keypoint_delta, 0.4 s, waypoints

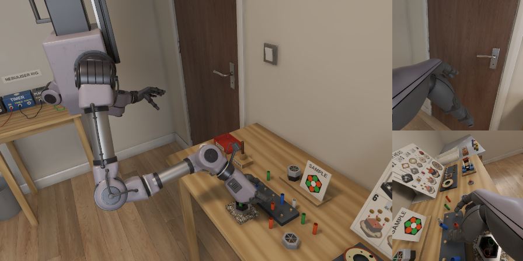R 157 650 691, 70 61 36, 25 26 -93, 29, tips 15 18 124, 23 80 126, 5 44 74, -11 40 66, -27 38 59. L -258 594 1394, 76 65 9, -22 38 -90, 96, tips 15 12 123, 26 -105 124, 5 -106 125, -16 -106 122, -40 -102 103. Base. Camera 753, -5 50 87, 99 10 0

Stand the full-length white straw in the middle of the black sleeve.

R530494501489524480482514504t500506499i498488499m500500500r500500500l500500500 L500500500 B500500500
